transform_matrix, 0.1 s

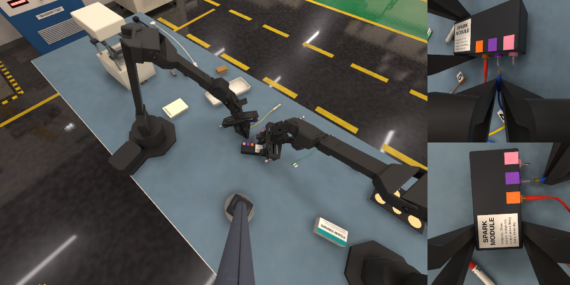R 255 38 16, -11 23 -97, 91 43 0, 43. L 286 113 18, -4 -58 -81, -34 77 -53, 4. Camera -106 35 649, 40 26 -88, 54 -84 0
right matrix: -0.410 0.905 -0.111 0.255 0.875 0.425 0.233 0.038 0.258 -0.002 -0.966 0.016; gripper: 0.043
left matrix: -0.939 -0.341 -0.040 0.286 -0.256 0.774 -0.579 0.113 0.228 -0.534 -0.814 0.018; gripper: 0.004

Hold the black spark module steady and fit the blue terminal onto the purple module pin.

right gripper: 0.039
left matrix: -0.940 -0.340 -0.038 0.285 -0.256 0.773 -0.581 0.112 0.227 -0.536 -0.813 0.022; gripper: 0.000
